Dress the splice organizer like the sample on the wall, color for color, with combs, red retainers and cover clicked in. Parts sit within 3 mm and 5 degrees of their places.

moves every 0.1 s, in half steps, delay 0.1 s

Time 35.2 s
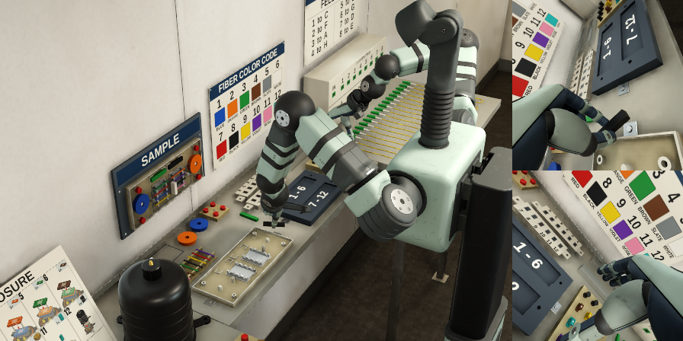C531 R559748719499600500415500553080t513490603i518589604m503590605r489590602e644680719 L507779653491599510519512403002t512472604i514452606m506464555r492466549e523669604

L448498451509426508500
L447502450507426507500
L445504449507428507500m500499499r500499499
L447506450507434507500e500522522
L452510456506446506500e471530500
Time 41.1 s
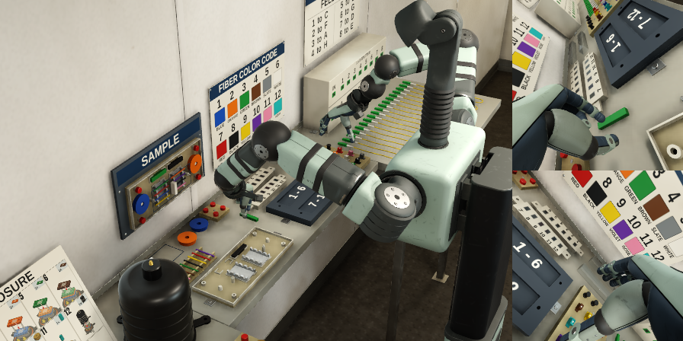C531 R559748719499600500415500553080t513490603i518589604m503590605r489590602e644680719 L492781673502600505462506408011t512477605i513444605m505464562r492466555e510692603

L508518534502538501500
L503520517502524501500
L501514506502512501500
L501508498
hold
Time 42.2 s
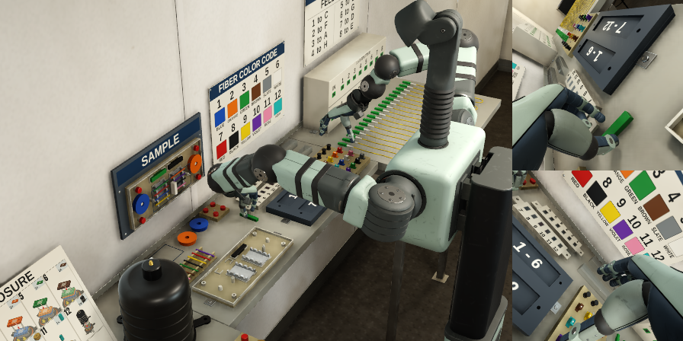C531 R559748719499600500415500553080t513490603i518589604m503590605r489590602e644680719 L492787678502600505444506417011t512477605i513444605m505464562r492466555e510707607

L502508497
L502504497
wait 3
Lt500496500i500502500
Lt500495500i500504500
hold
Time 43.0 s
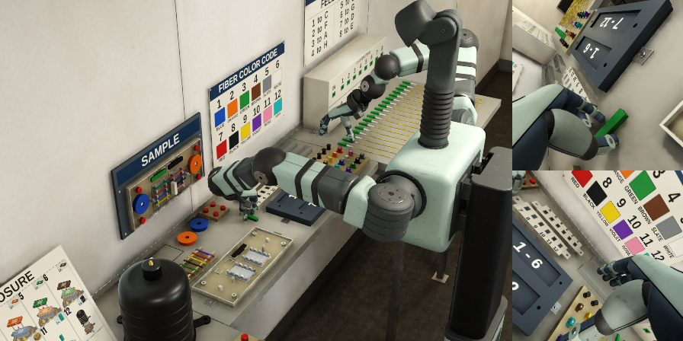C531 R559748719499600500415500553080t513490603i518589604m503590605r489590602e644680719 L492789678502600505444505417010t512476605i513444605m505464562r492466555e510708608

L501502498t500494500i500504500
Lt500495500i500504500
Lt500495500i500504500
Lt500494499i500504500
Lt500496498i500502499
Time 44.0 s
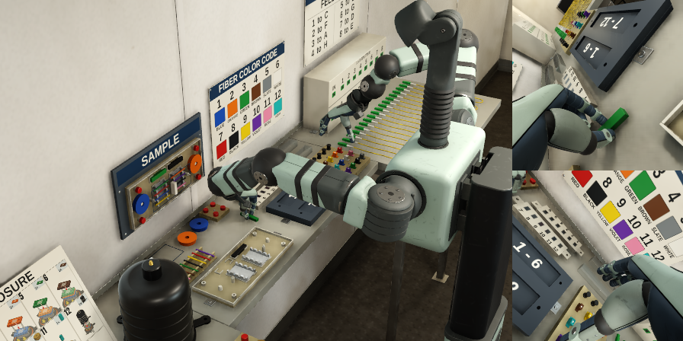C531 R559748719499600500415500553080t513490603i518589604m503590605r489590602e644680719 L492789678502600505444505417000t512470604i514450605m505464560r492466552e510708608

L499464487502486501500m501500497r500500498
L495458468503472502500r500500498
L488460439505454503500e509400475
L483470417507440504500m500500497r500500498
L480482410507432504500
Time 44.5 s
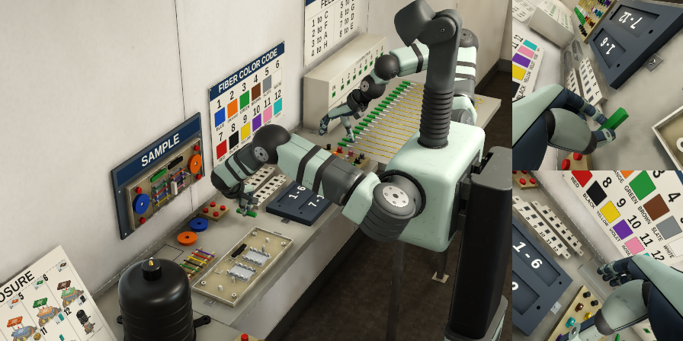C531 R559748719499600500415500553080t513490603i518589604m503590605r489590602e644680719 L489780668498600509474508404000t513470604i514450605m506463556r492466550e511685602

L480494410507430504500
L480500415507430504500m500499498r500499498
L482500419508428506500
L482500419507428507500
L481500416506428506500
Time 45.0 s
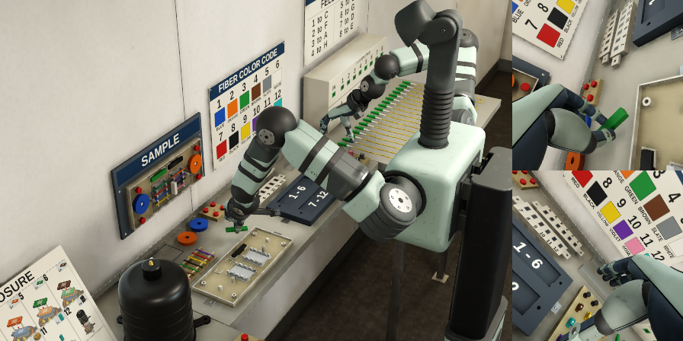C531 R559748719500600500415500553080t513490603i518589604m503590605r489590602e644680719 L483779645486598511539516409001t513470604i514450605m506462553r492465547e513672592

L481500413506428506500t502491497m500500499r500499499
L479502412507432507500
L479508419506440506500
L483514431505454503500
L488518456503470502500
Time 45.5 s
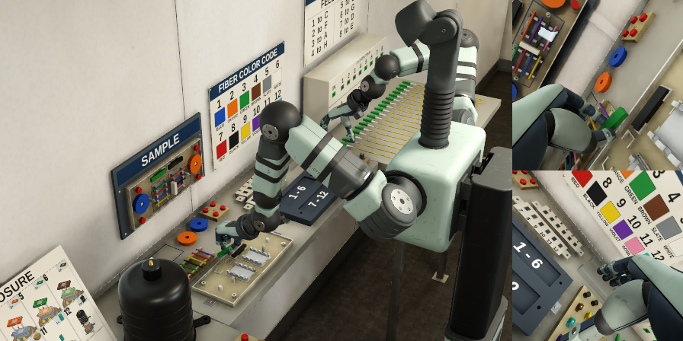C531 R559748719499600500415500553080t513490603i518589604m503590605r489590602e644680719 L478781623477597507581523446001t513470604i514450605m506462552r492464547e514671592

L494520477502482501500
L498516489
L501508496
hold
hold
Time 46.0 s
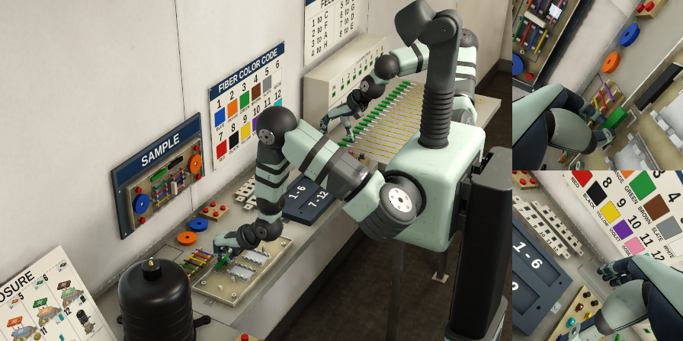C531 R559748719499600500415500553080t513490603i518589604m503590605r489590602e644680719 L477784620476597506585524453001t513470604i514450605m506462552r492464547e513674594

L502500497500504500500
L503502495503508499500
L502506497
L502508497503502499500
L502506501
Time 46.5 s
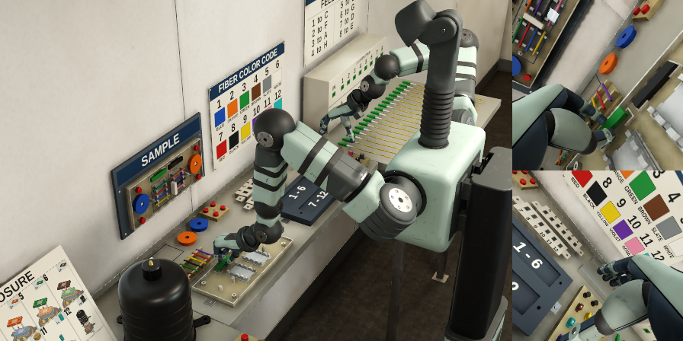C531 R559748719499600500415500553080t513490603i518589604m503590605r489590602e644680719 L477786620477597508583524450001t513470604i514450605m506462552r492464547e511675592

L503502502501502498500
L503502499508502496500
L502504497515502491500
L503502495512502493500
L504500493503502495500
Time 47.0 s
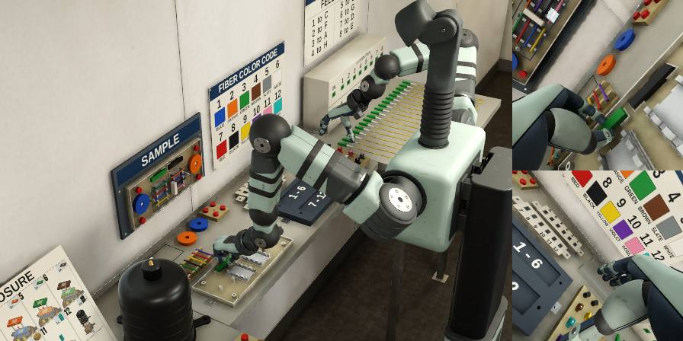C531 R559748719500600500415500553080t513490603i518589604m503590605r489590602e644680719 L477787620481597515584524451001t513469604i514449605m506462552r492464547e509677588

L502500497493502488500
L499502502487500480500
L497500501487500480500
L496498499491500485500
hold
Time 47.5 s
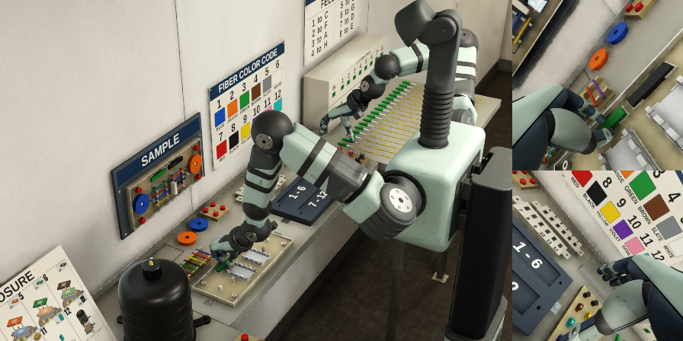C531 R559748719499600500415500553080t513490603i518589604m503590605r489590602e644680719 L477787620495600507585508449001t513469604i514449605m506462552r492464547e511673588

hold
hold
Lt500504500i500498500r499499500
hold
Li499498500
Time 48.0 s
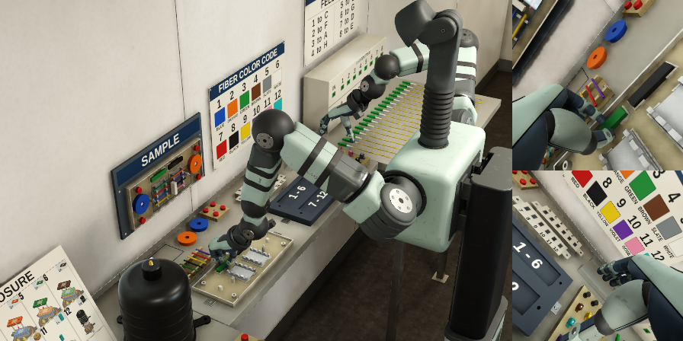C531 R559748719499600500415500553080t513490603i518589604m503590605r489590602e644680719 L477787620496600506586507449004t513471604i514448605m506462552r491464546e511673588

Lt501504500i499498500
Lt500505500i501499500
L501500498t499504500
hold
Li501500500
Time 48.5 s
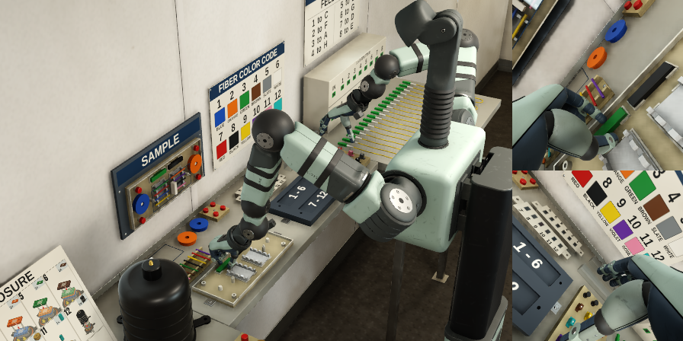C531 R559748719499600500415500553080t513490603i518589604m503590605r489590602e644680719 L477787620496600506586507449010t513477604i515447605m506462552r491463546e511673588

hold
Li501501500
Li501500500
hold
L501496498t500503501i497494501m500501507r501502507
L501486498t500507501i497491501
L497474501500498500500t500510501i498487501
L485468516498490499500t500511500i498484500m499500505r500501504
L470468535498480499500t500512500i499487500
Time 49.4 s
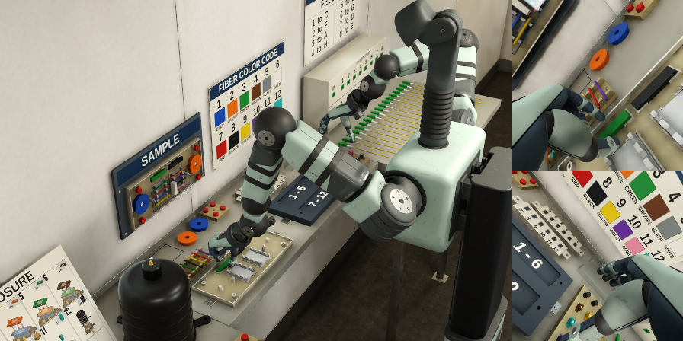C531 R559748719500600500415500553080t513490603i518589604m503590605r489590602e644680719 L476784621496600506586507450021t512484605i513437606m506464559r492466553e514670589

L456478552498472499500t500512499i499489499
L448488561498468496500t500509500i500493500
L448496561498466496500
L450498558498464499500t500503500
L451500556498464499500
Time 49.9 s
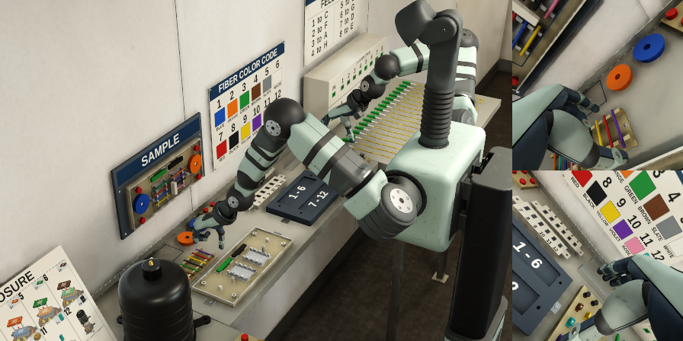C531 R559748719500600500415500553080t513490603i518589604m503590605r489590602e644680719 L464780636498600503597503476042t512497605i512423605m505464562r492466555e517675602

L451502556498466499500
L452506555498470499500
L456510548498476499500
L470514531500484500500
L486516514500490500500
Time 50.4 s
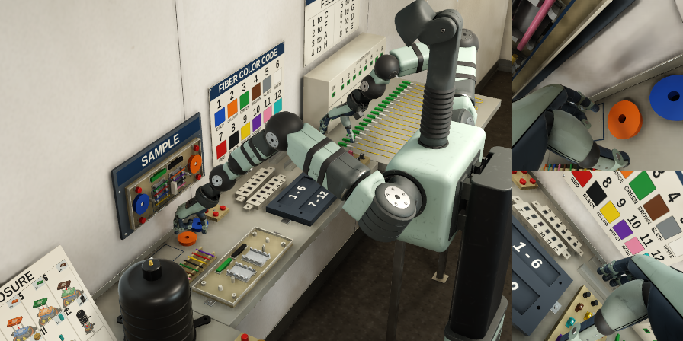C531 R559748719499600500415500553080t513490603i518589604m503590605r489590602e644680719 L451782651499600501600501503042t512498605i512423606m505464562r492466555e518691613

L495512504
L500506500
L502502497
hold
hold
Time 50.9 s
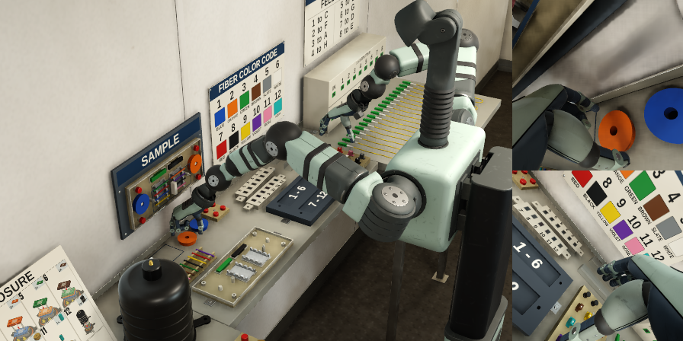C531 R559748719499600500415500553080t513490603i518589604m503590605r489590602e644680719 L450784652499600501600501506043t512498605i512423606m505464562r492466555e518694614

L499506497
L501514496
L502516497
L502514497
L501510498
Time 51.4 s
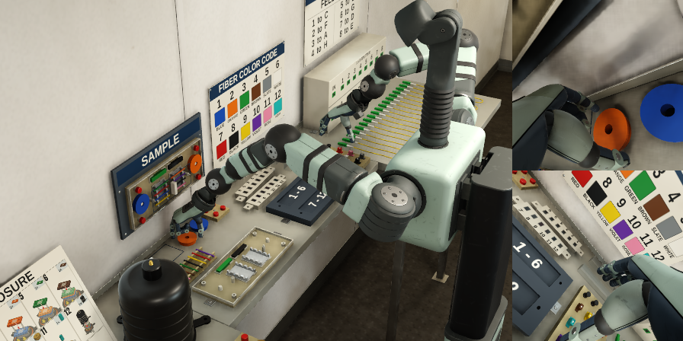C531 R559748719499600500415500553080t513490603i518589604m503590605r489590602e644680719 L450788652499600501600501506043t512498605i512423606m505464562r492466555e517697615

L501504498
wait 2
L501500496t500498500i500502500
Lt500496500i500504500
hold
Lt500496500i500504500
Lt500497500i500504500
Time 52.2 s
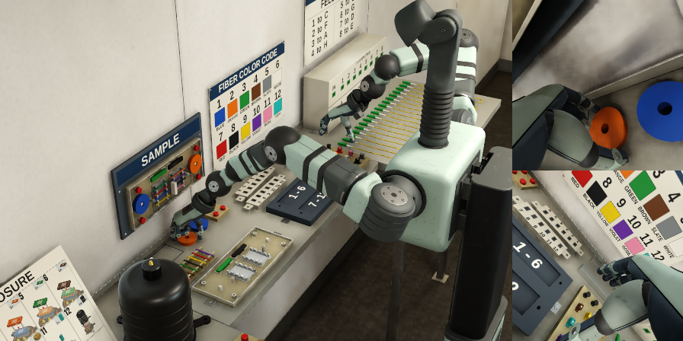C531 R559748719499600500415500553080t513490603i518589604m503590605r489590602e644680719 L450788652499600501600501506036t512494605i512427606m505464562r492466555e517698615

L502498497t500497500i500504500
Lt500497500i500504500
Lt500497500i500504500
Lt500501500i501500500
Lt501496500i501504500
Lt501492499i501508499m501500498r500500498
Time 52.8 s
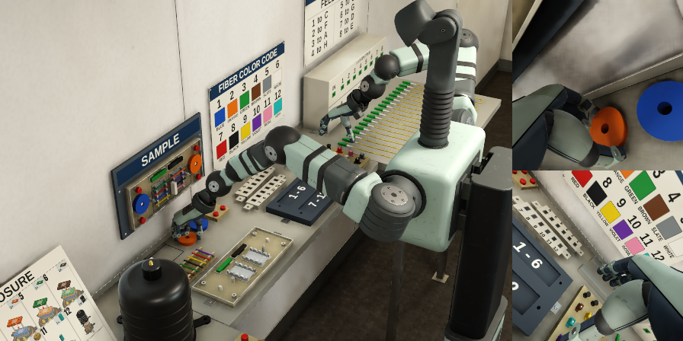C531 R559748719499600500415500553080t513490603i518589604m503590605r489590602e644680719 L450788652499600501600501506033t512493605i513430606m505464562r492466555e517697615

Lt501488499i501511499m501500497
L502496497r500500497
L502494497t500488499i500512499m500500497
L502482497t500488499m500500497r500500498
L507466497r500500498
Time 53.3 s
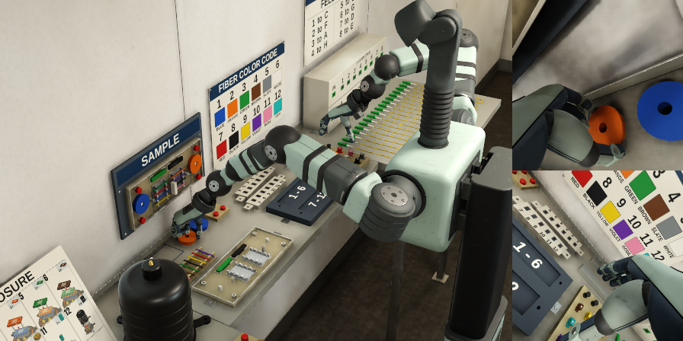C531 R559748719499600500415500553080t513490603i518589604m503590605r489590602e644680719 L450788652499600501600501506029t513490604i513434605m506464559r492466552e517696614

L529458495m500500497r500500498
L566460491
L593468490m500500497r500500498
L604482487
L607496487e524464499
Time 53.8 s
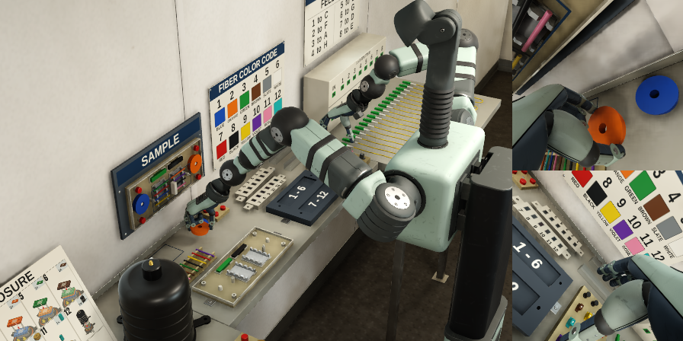C531 R559748719499600500415500553080t513490603i518589604m503590605r489590602e644680719 L465779651499600501600501506029t513490605i512434605m506464554r492466550e524680614

L606500489m500499499r500499498e516476498
L603502489e519480503
L603502489e512490503
L599504489e497504501
L583504490i502511498r500499500e497510505
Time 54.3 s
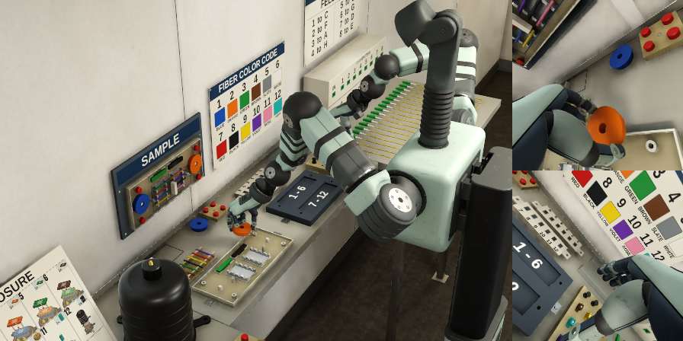C531 R559748719500600500415500553080t513490603i518589604m503590605r489590602e644680719 L494779648499600501600501506029t513490605i512434605m506463553r492465547e528676613

L560508492e498518511
L538514494e494520508
L519514496e493520507
L507510497e497512505
L501504498
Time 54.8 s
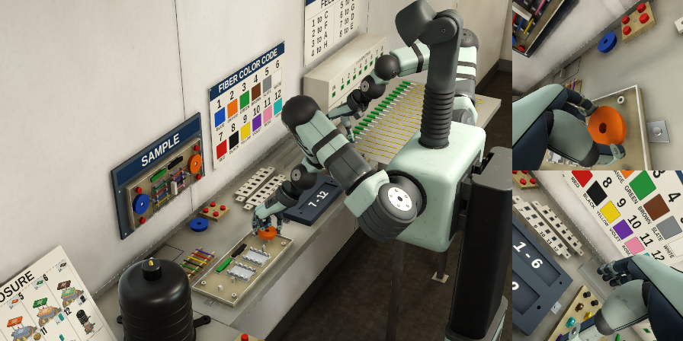C531 R559748719499600500415500553080t513490603i518589604m503590605r489590602e644679719 L506782647500600501600500506029t513490605i513434605m506463553r492464547e527679615

hold
hold
hold
hold
L498502496499500490500
L498504496498500482500
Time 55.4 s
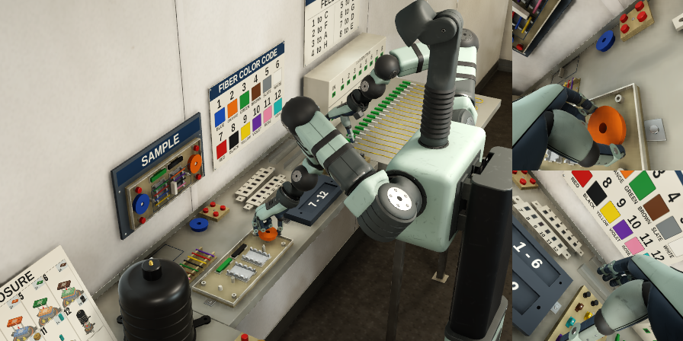C531 R559748719499600500415500553080t513490603i518589604m503590605r489590602e644680719 L506782648500600501600499506029t513490605i513434605m506463553r492464547e526679614

L498508496500500486500
L499512497
L501514498
L503514499
L501510498
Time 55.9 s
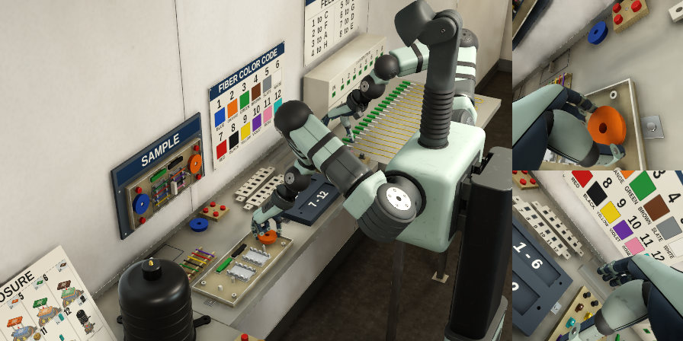C531 R559748719499600500415500553080t513490603i518589604m503590605r489590602e644680719 L506786647509600501599491506029t513490605i513434605m506463553r492464547e523681613

L501508496
L501504496
hold
hold
Lt501490499i500508499
Lt500497500i500503500
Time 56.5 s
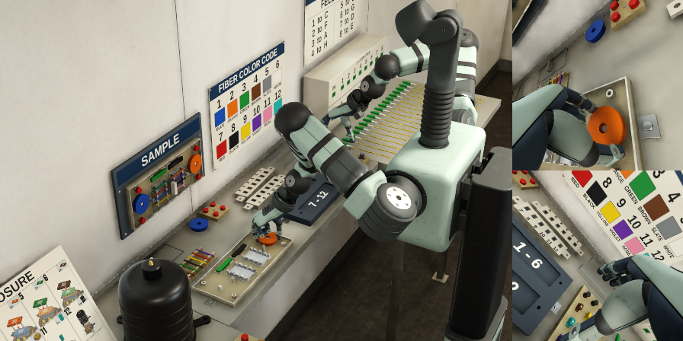C531 R559748719499600500415500553080t513490603i518589604m503590605r489590602e644680719 L506787647508600501599492506029t512490605i513434605m506463553r492464547e523682614

Lt500501500i500499500
hold
Li500499500
Lt500501500i500498500
Lt500503500i500496500
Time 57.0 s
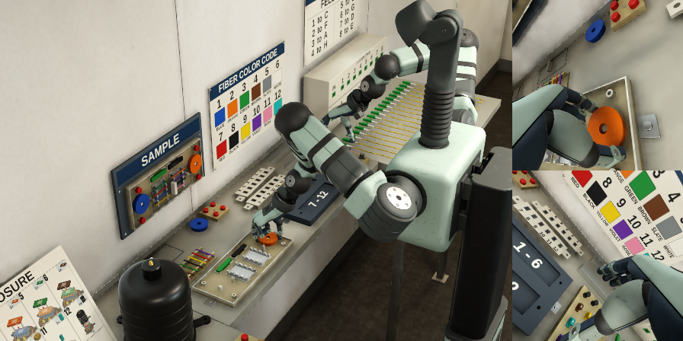C531 R559748719499600500415500553080t513490603i518589604m503590605r489590602e644680719 L506787647508600501599492506032t512492605i513433605m506463553r492464547e523682614

Lt500506500i500491500m500501503r500501502
Lt500507500i500487500m500500505r500501504
Lt500504500i500487500m500500505r500501505
Li500489500m500500505r500501505
Lm500500505r500501504
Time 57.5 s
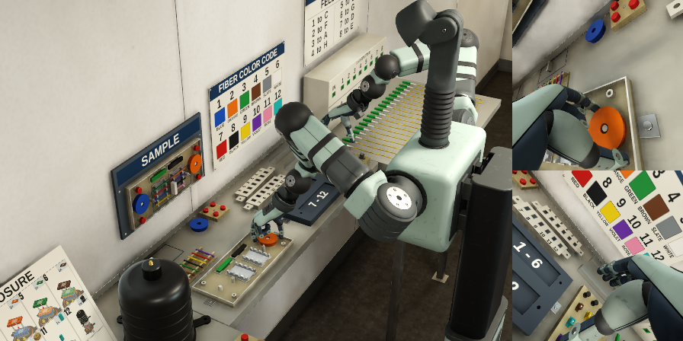C531 R560748719499600500415500553080t513490603i518589604m503590605r489590602e644680719 L506787647508600501599492506044t512499605i513422605m506463558r492466551e523682614

L499500497
L499488497r500500502
L496474499i499500500
L476466508500500500500i499504500
L452468518501500503500i500506500
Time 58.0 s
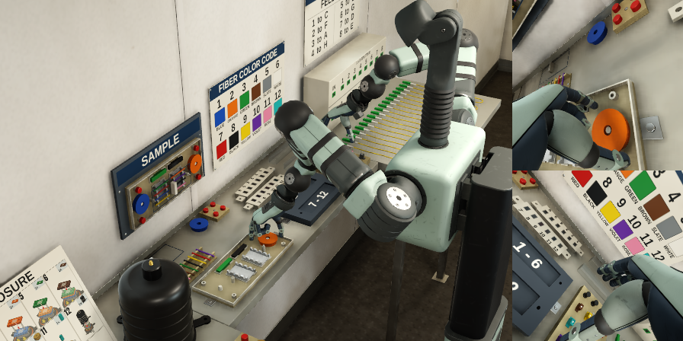C531 R559748719500600500415500553080t513490603i518589604m503590605r489590602e644680719 L505784648508600501599492506046t512499605i513418605m506463562r492466555e523679612

L425478530499500504500
L408488538499500504500
L401496540501500506500
L400498542503500507500
L401500540503500507500
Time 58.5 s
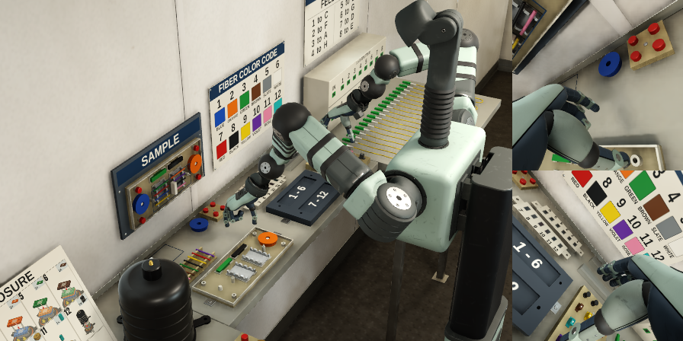C531 R559748719500600500415500553080t513490603i518589604m503590605r489590602e644680719 L482780658504600500600496506043t512499605i513423605m506463562r492466555e521685614

L404500537501500506500
L416504533501500506500
L432510527501500506500
L455514518
L477516509
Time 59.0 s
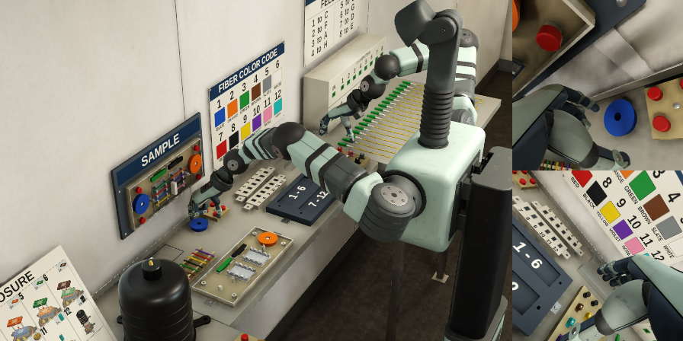C531 R559748719499600500415500553080t513490603i518589604m503590605r489590602e644680719 L459782667500600500600500507043t512499605i513423605m506463562r492466555e522702620

L493512500
L499506497
L501502496502500501500
hold
hold
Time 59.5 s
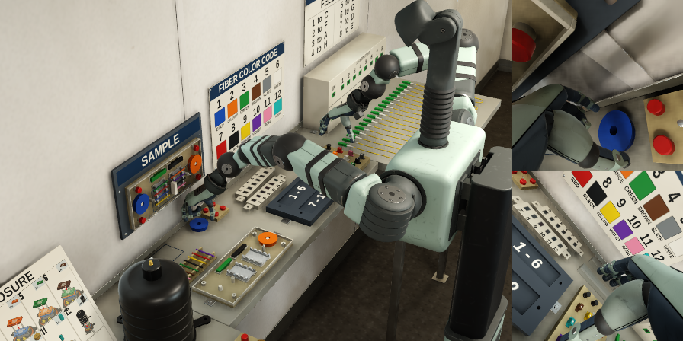C531 R559748719499600500415500553080t513490603i518589604m503590605r489590602e644680719 L457784668500600501600500506043t512499605i513423605m506463562r492466555e522705621

hold
L502506497
L502514497
L502516497
L502514497
L502510497
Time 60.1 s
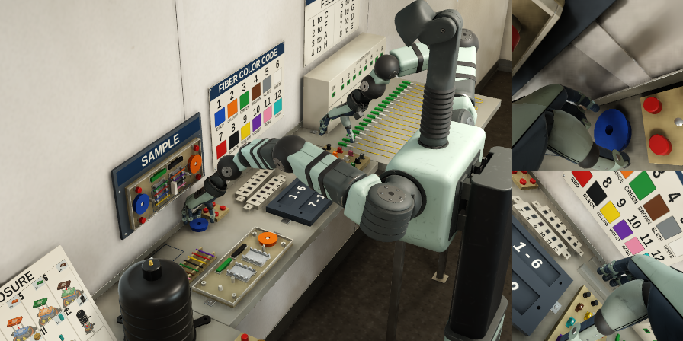C531 R559748719499600500415500553080t513490603i518589604m503590605r489590602e644680719 L457787668499600501600500506043t512499605i513423605m506463562r492466555e522708621

L501504496
L502502494
hold
hold
hold
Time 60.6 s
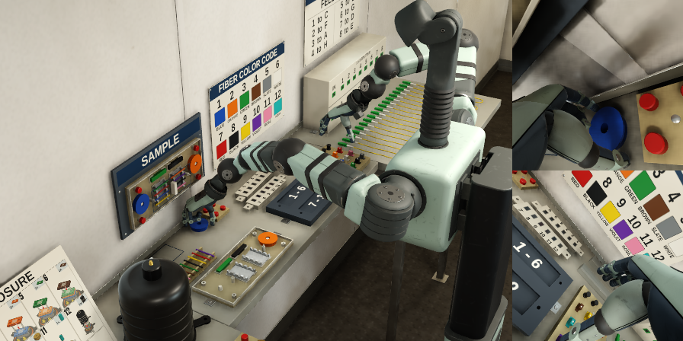C531 R559748719499600500415500553080t513490603i518589604m503590605r489590602e644680719 L457789668499600501600500506043t512499605i513423605m506463562r492466555e522709621

hold
hold
L502496497
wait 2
L502498494
hold
Lt500499500i500503500
Lt500496500i500507500
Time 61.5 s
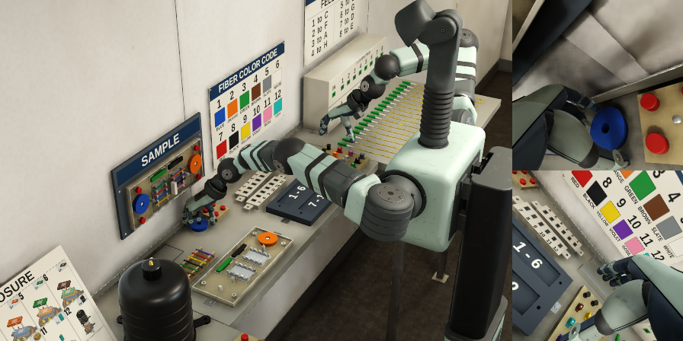C531 R559748719499600500415500553080t513490603i518589604m503590605r489590602e644680719 L457788668499600501600500506043t512499605i513424605m506463562r492466555e522709621

hold
Lt500496500i500506500
Lt500497500i500506500
Lt500497500
Lt500497500i500505500
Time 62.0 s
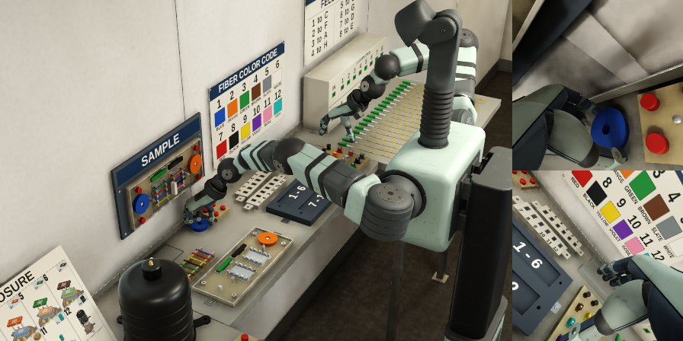C531 R559748719499600500415500553080t513490603i518589604m503590605r489590602e644680719 L457788668499600501600500506034t512494605i513433605m506463562r492466555e522709621

Li500503500
Lt501493500i501507500m500500498r500500498
Lt501489500i501511499m500500497
L502498497r500500497
L502496497t500487499i500512498m500500497
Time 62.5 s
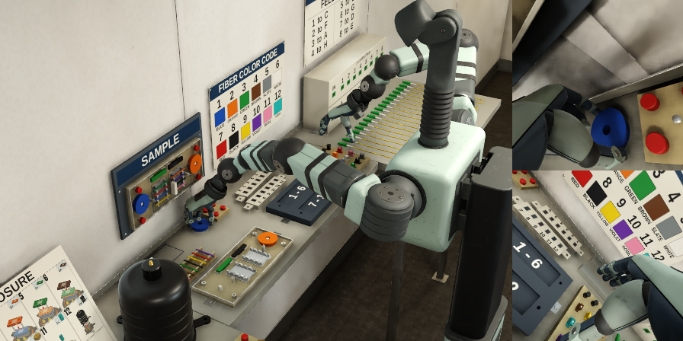C531 R559748719499600500415500553080t513490603i518589604m503590605r489590602e644680719 L457788668499600501600500506032t513493605i513434605m506463560r492466553e522709621

L503490495i501512498m500500497r500500498
L503476492r500500498
L504462483m500500497r500500498
L511458454
L519462424m500500498r500500498
